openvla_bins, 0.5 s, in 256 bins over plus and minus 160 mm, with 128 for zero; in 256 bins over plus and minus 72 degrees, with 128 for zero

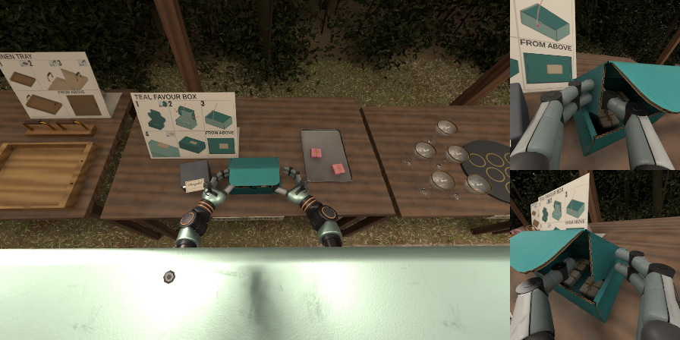R 95 19 791, -57 -62 54, 82 -39 42, 58, tips 0 -38 145, 12 37 146, -12 37 146. L -102 19 792, 43 -69 58, 90 26 -35, 0, tips 0 7 146, 12 -9 146, -12 -11 147. Base. Camera 825, 0 -47 -88

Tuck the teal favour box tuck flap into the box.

140 158 101 128 128 128 119 128 128 128 128 128 128 128 128 128 128 128 128 128 128 128 0 128 128 128 128 128 128 128 128 128 128 128 128
